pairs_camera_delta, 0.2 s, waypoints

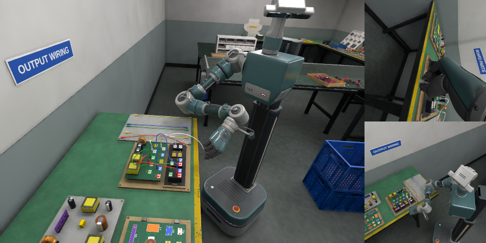R 108 149 845, -58 61 54, -29 46 -84, 0, tips 15 36 124, 16 56 125, 7 44 64, -10 41 57, -21 40 52. Base. Camera 1425, 5 -84 -54

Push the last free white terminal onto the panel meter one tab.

position x=-27 y=-36 z=-17 rotation rx=-1.2 ry=-3.2 rz=-5.3 grip=+1 thumb thumb_x=+2 thumb_y=+13 thumb_z=-4 index index_x=+2 index_y=-12 index_z=-5 middle middle_x=+0 middle_y=+1 middle_z=-1 ring ring_x=-1 ring_y=+1 ring_z=-1 little little_x=+0 little_y=+0 little_z=+0 | base forward=+0 left=+0 turn_left=+0.0
